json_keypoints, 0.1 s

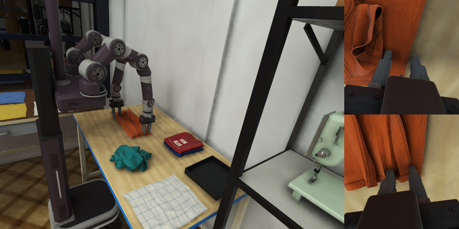R 406 -143 21, 0 0 -100, 100 0 0, 26. L 311 164 30, 1 0 -100, -100 0 -1, 36. Base. Camera -194 -1191 711, 55 72 -41, 82 -56 11
{"right": {"points": [406.2, -142.7, 141.4, 383.3, -142.7, 21.4, 429.4, -142.9, 21.5]}, "left": {"points": [309.5, 164.1, 149.6, 283.3, 164.2, 29.2, 339.2, 164.1, 30.0]}, "base": [0.0, 0.0, 0.000]}

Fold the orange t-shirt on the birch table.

{"right": {"points": [392.7, -141.8, 148.4, 369.7, -141.8, 28.4, 415.8, -142.0, 28.4]}, "left": {"points": [294.3, 164.1, 157.5, 267.9, 164.1, 37.1, 323.9, 164.1, 37.9]}, "base": [-0.1, 0.0, 0.000]}
